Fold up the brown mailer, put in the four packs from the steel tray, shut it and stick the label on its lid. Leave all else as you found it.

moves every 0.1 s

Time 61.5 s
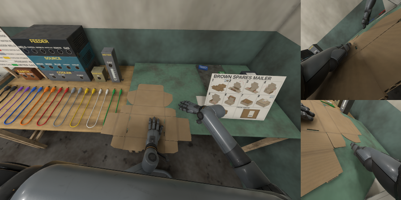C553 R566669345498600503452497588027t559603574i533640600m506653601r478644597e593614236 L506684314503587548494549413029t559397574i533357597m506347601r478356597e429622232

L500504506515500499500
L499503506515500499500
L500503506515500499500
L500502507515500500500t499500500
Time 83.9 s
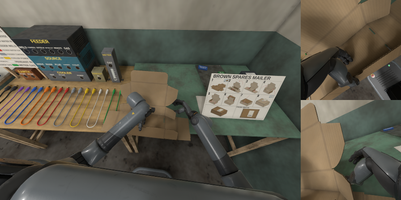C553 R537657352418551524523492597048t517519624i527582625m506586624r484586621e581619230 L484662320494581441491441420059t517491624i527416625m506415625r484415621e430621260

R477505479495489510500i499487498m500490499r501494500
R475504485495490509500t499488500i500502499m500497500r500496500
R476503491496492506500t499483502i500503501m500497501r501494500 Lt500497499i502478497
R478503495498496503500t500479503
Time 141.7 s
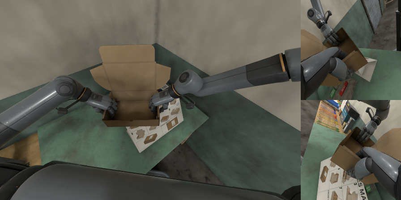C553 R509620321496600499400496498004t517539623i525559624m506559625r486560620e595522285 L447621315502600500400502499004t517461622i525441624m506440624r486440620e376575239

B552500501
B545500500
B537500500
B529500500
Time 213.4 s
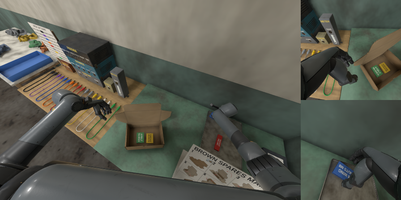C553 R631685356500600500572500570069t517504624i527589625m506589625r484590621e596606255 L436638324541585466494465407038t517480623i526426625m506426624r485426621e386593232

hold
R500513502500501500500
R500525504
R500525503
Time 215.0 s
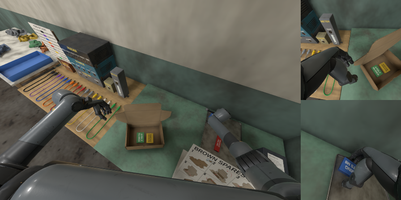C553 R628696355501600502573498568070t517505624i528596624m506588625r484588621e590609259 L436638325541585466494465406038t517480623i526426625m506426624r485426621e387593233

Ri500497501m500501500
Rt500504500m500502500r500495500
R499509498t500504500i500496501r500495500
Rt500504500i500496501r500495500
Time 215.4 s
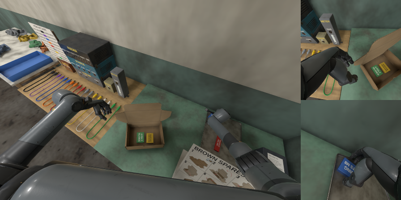C553 R628697355502600503573497568066t517510624i528597624m506589625r484582621e590609259 L436638325541585466494465406038t517480623i526426625m506426624r485426621e387593233

R499509498t500504500r500495500
Rt500503500r500495500
Rt499503500r500495500
Rt499503500r500495500
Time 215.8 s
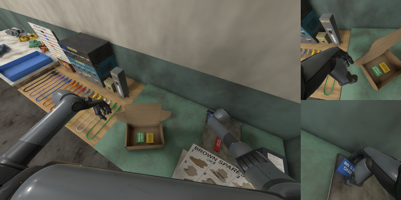C553 R628697355502600503573497568063t517513624i528598624m506589625r485577621e590609259 L436638325541585466494465406038t517480623i526426625m506426624r485426621e387593233

Rt500502500i500495501m500499500r499508500
Rt500509499i499491502m500497500
Rt501516498i499487502m500495500
Rt501515498i499486502m500495500
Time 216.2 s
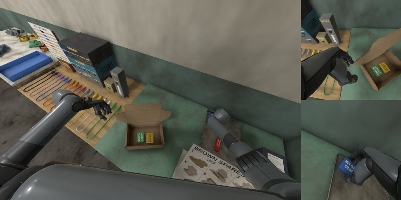C553 R628696355502600503573497568052t517523623i528596624m506587625r484585621e590609259 L436638325541585466494465406038t517480623i526426625m506426624r485426621e387593233

Rr500500501
Rt500510498i499483501m500491499r500497500
R498508497r500497500
R498500497t500510498
R498491497r500498500
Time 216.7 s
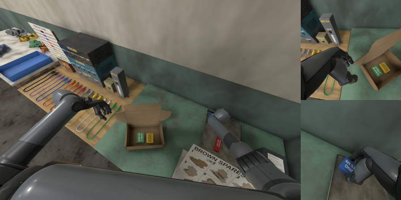C553 R627696355501600502573498568050t517523623i528594625m506586625r484584621e590609258 L436638324541585466494465407038t517480623i526426625m506426624r485426621e386593232

R500480497t501512497i499486500
R500473499t503514497i499490500m500492499e516494487
R500480500t502516497r500498500e511495493
hold
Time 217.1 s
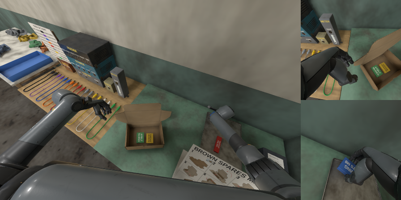C553 R627688354500600500573499568047t517522623i527587625m506585625r484583621e595608253 L436638324541585466494465407038t517480623i526426625m506426624r485426621e386593232

hold
hold
R496481498
R489463494
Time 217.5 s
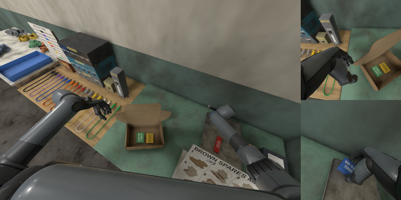C553 R626685353500600500573500568047t517522623i527587625m506585625r484583621e596608251 L436638324541585466494465407038t517480623i526426625m506426624r485426621e386593232

R472461485500499500500
R454469476500498501500
R445474472e501505466
R442475472499498500500e498504472
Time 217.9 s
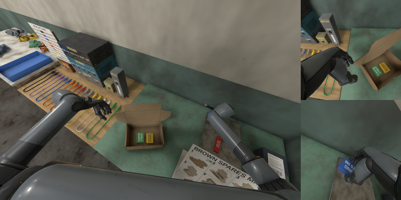C553 R609670345500600501572500570047t517522623i527587625m506585625r484583621e599609237 L436638324541585466494465407038t517480623i526426625m506426624r485426621e386593232

R442476473499498500500e495505476
R442477472499498501500
R443477471499498501500
R443477471499498501500
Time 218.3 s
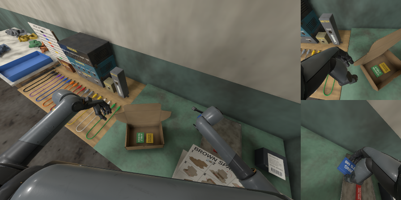C553 R585660332500600500570500572047t517522623i527587625m506585625r484583621e596612227 L436638324541585466494465407038t517480623i526426625m506426624r485426621e386593232

R442477472499498501500e487508490
R441479473499497501500e487508494 L500500500
R438485477499493500500e485509499
R436493481499490500500e483509503
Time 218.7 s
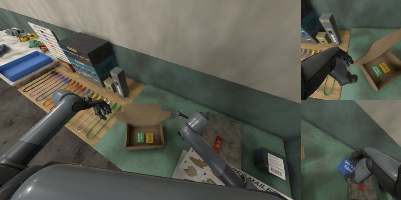C553 R560651320500600499565501576047t517522623i527587625m506585625r484583621e590616224 L436638324541585466494465407038t517480623i526426625m506426624r485426621e386593232

R434503488500485501500e484508508
R434511494500482501500e486507512
R435517497500479501500e485507516
R436520499500478501500t503516496e485506519 L500500500
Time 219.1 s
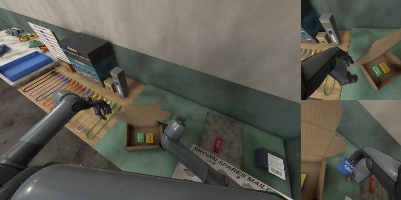C553 R531655317500600499544501590047t517522623i527587625m506585625r484583621e583619229 L436638324541585466494465406038t517480623i526426625m506426624r485426621e386593232

R435521500500478501500e483505521
R436521500500478501500e480504522
R436522500500477501500e478504523
R439526500501478501500e478503523
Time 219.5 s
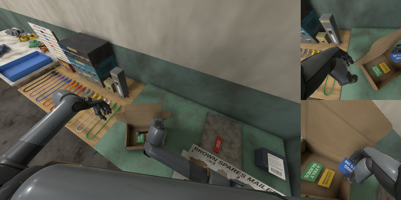C553 R503665316500600499511501599047t518522623i527587625m506585625r484583621e574621239 L436638324541585466494465407038t517480623i526426625m506426624r485426621e386593232

R452538500501483501500e480502517
R467550499500489501500e482501511
R484552499500494501500e487501506
R496546500e491501502
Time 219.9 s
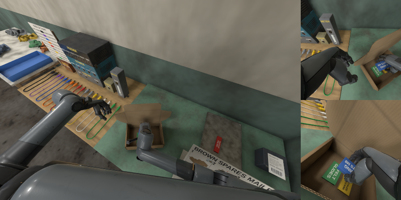C553 R488684316501600500493501600047t518522623i527587625m506585625r484583621e566622245 L436638324541585466494465407038t517480623i526426625m506426624r485426621e386593232

R501534500t500515496m500492498e494501500
R501522499t500512498i500493500m500494499e496500500
R501511500t500504499i500498500m500498500r500499500
Rt501500500i500501500m500501500r500501500
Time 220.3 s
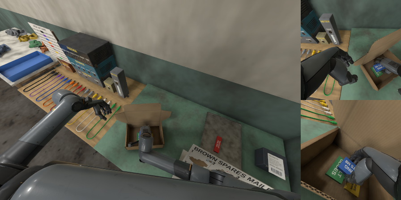C553 R487694316500600500493500600048t517521623i527587625m506584625r484583621e564622246 L436638324541585466494465406038t517480623i526426625m506426624r485426621e386593232

R500503500t501499500i500502500m500502500r500502500
R500502500t501499500i500502500m500502500r500503500
Rt500498500i500503500m500503500r500503500
Rt500493500i501506500m500506500r499506500
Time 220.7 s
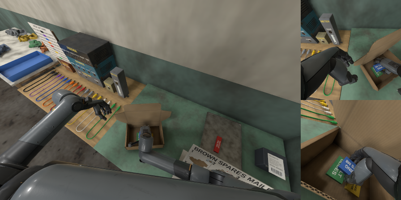C553 R487695316500600500493500600052t518519623i527590625m506587625r484585621e564622245 L436638324541585466494465407038t517480623i526426625m506426624r485426621e386593232

Rt499484500m500504500r500504500
Rt499484500m500501500r500502500
R501500500t499491500i500499500m500498500
Rt500498500i500498500
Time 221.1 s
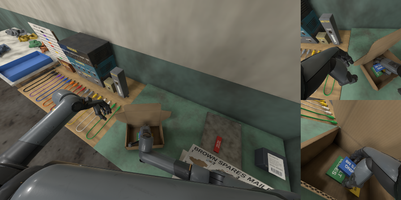C553 R488695316500600500493500600072t517504623i528594625m506590625r484589621e564622245 L436638324541585466494465407038t517480623i526426625m506426624r485426621e386593232

Rt500501500i500497500
Ri500496500
Ri500496500
hold
R500489499
R500470500
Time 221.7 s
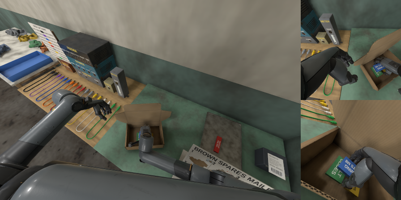C553 R488693316500600500493500600068t517504623i527589625m506589625r484589621e564622245 L436638324541585466494465407038t517480623i526426625m506426624r485426621e386593232

R503454500500499500500t500506500i500497500m500495500r500495500
R509444499499497499500e519497501
R522444499497491498500t500506500i500497500m500495500r500495500e531493505
R539455499495482496500i500497500m500496500r500496500e547485506
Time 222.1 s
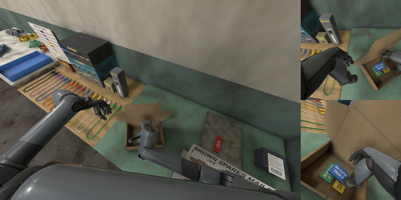C553 R493670316501600498486502599059t517510623i527586625m506584625r484584621e574620245 L436638324541585466494465407038t517480623i526426625m506426624r485426621e387593232

R552466498493476495500t500502500i500497500e558477507
R558472498493474495500i500496500e562468507
R559474497493473495500t500503500i500500499
R559474497492473495500t500508500i500497500m500497500
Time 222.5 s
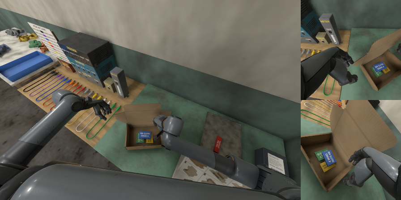C553 R516657314510599492451512586053t517512623i527582625m506582625r484582621e599607247 L436638324541585466494465407038t517480623i526426625m506426624r485426621e386593232

R558473497492473495500t499500500i500499500m500500499
R558473498492473495500t500498500
R560476497492473495500t500496500m500501500
R562479496493475496500
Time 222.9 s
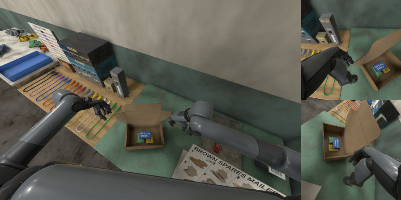C553 R542646313522597488422525558052t517513623i527581625m506581624r484582621e619583248 L436638324541585466494465407038t517480623i526426625m506426624r485426621e386593232

R563487495495480498500
R565500493497486501500
R565515490500493504500
R562526489502500506500
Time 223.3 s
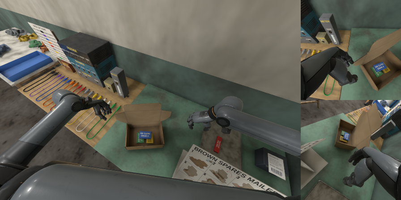C553 R570646310524597491411525538052t517512623i527581625m506581625r484582621e627562238 L436638324541585466494465407038t517480623i526426625m506426624r485426621e386593232

R559533489503504507500
R557535490504505508500
R557536490504506508500
R556535490504506508500
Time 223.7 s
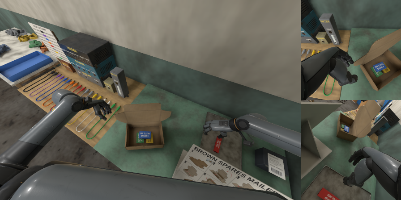C553 R595661306511599495412512546052t517512623i527581625m506581625r484582621e628558230 L436638324541585466494465407038t517480623i526426625m506426624r485426621e386593232

R554537489504505508500
R551540489504505507500
R538541491502504505500
R519538495501501502500
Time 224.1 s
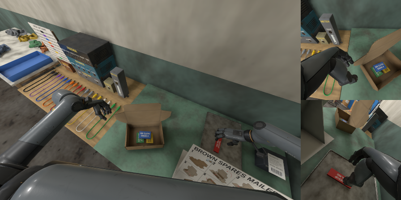C553 R615678302500600499415500553052t517512623i527581625m506581625r484582621e626571228 L436638324541585466494465406038t517480623i526426625m506426624r485426621e386593232

R505527499
R499512500500500499500
hold
hold
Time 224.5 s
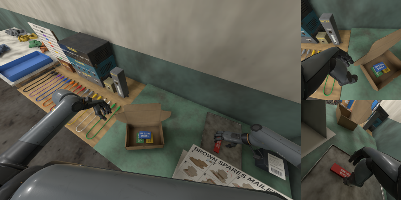C553 R617685302500600500415500553052t517512623i527581625m506581625r484582621e624578229 L436638324541585466494465407038t517480623i526426625m506426624r485426621e386593232

hold
R501511501
R501522503
R499526503e491519512
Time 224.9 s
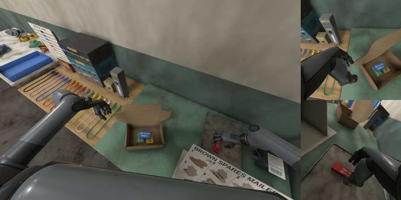C553 R617690303500600500415500553052t517512623i527581625m506581625r484582621e622582231 L436638324541585466494465406038t517480623i526426625m506426624r485426621e386593232

R500523502
R500518500
R500513499
R501506499
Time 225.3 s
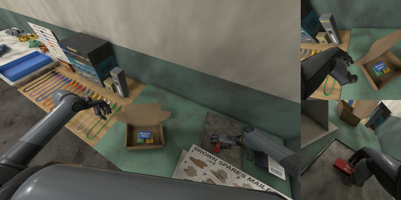C553 R617697303499600500415499553052t517512623i527581625m506581624r484582621e619588234 L436638324541585466494465406038t517480623i526426625m506426624r485426621e386593232

Rt500505500i500495500m500496500r500495500
R501506500
R501506499r500495500
Rt500505500i500495500m500496500r500495500
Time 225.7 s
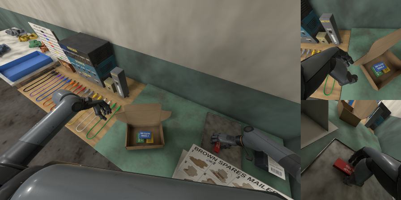C553 R617697304499600500415499553049t517514624i527580625m506577624r485577621e619588235 L436638324541585466494465406038t517480623i526426625m506426624r485426621e387593232

Rt500505500m500496500r500495500
Rt500501500m500496500r500495500
Rm500496500r500494500
Rm500496501r500495500
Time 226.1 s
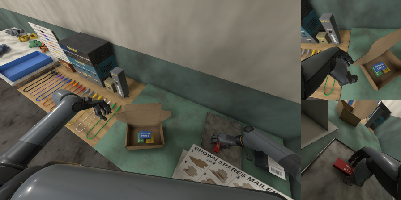C553 R617697304499600500415499553046t517514624i527580625m506572624r485571621e619588235 L436638324541585466494465406038t517480623i526426625m506426624r485426621e387593232

Ri500499500m500496500r500494500
Rm500495500r500494500
Rm500495500r501494500
Rm500496500r501494500
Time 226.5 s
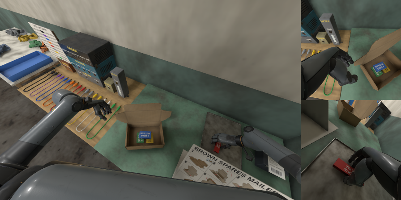C553 R617697304499600500415499553043t517514623i527580625m506567624r486563621e619588235 L436638324541585466494465406038t517480623i526426625m506426624r485426621e387593232

Ri500499500m500496500r501494500
Rm500496500r501494500
Rm500496500r501494500
Ri500500501m500496500r501494499
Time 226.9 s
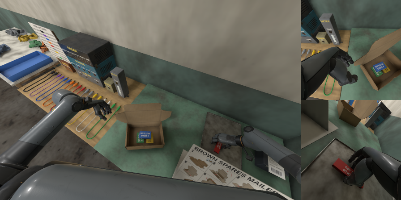C553 R617697304499600500415500553040t517514623i527580624m506562624r487556622e619588235 L436638324541585466494465406038t517480623i526426625m506426624r485426621e387593232

Rm500496500r500499499
Rm500496500
Rm500496500
Rt500503500i500499500m500501500r500503500
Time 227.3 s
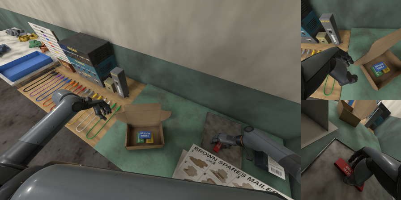C553 R617697304499600500415499553038t517515624i527580625m506558625r487555621e619588235 L436638324541585466494465406038t517480623i526426625m506426624r485426621e387593232

Rt500510499i500496499m500499499r499509500
Rt501517498i499492499m500498499
R501506499t502522497i499488499m500495498
Rt502519497m500494498r500501500
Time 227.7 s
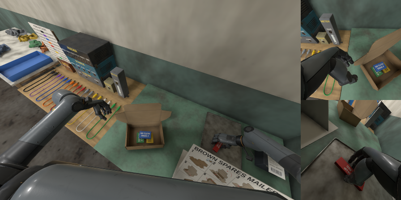C553 R617697303500600500415500553031t517519623i526576624m506559624r486564621e619588235 L436638324541585466494465406038t517480623i526426625m506426624r485426621e387593232

R500501499t501519496i499492499m500490497r500498500
R500492500t501520496
R500482500t500517496i500496499
R500473500m500484493r500498500
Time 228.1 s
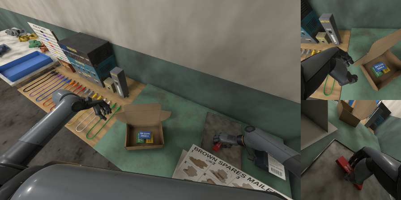C553 R617694303500600500415500553026t518523623i526569624m506562627r486562621e620584232 L436638324541585466494465407038t517480623i526426625m506426624r485426621e386593232

R499477499
R500488500
hold
R501500501t499516496r500498500
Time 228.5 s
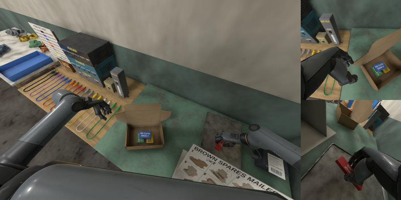C553 R617687303500600500415500553026t518522623i525568624m506561626r486560621e623580230 L436638324541585466494465406038t517480623i526426625m506426624r485426621e386593232

hold
R500500499
R499497499
R496480501
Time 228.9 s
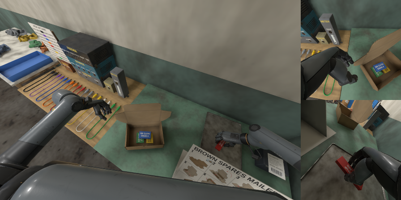C553 R617687303500600500415500553026t517522623i525568623m506561626r486558621e623579230 L436638324541585466494465407038t517480623i526426625m506426624r485426621e386593232

R490463503499499499500e512464496
R472456505498497496500e513456500
R454458508496496493500
R444459510496495492500
